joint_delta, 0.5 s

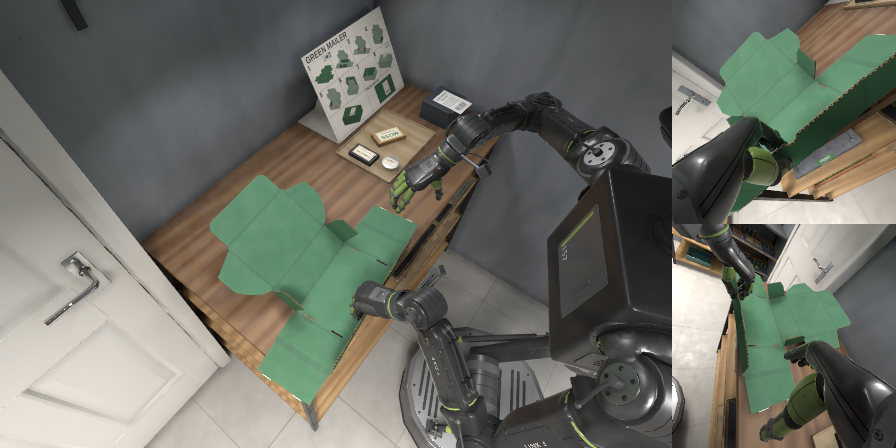R joints 37 66 -35 133 67 -71 22, 389 -210 1001, -2 2 -100, 82 57 -1, 96, tips 14 -13 122, 21 104 125, 4 106 125, -12 106 122, -28 104 102. L joints 19 15 -32 121 12 -91 19, 439 69 912, 5 0 -100, -94 35 -5, 0, tips 16 -44 122, 21 -56 125, 5 -55 124, -13 -54 122, -28 -54 109. Torso joints 465. Base. Camera 416 438 1770, 17 -55 -82, -96 -29 0

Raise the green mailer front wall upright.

R497517504500515504477500t500501501i500502500m500500500r500501500l500500499 L542462405465372440676500t501471483i499522489m500508496r501504498l500500500 B500500500
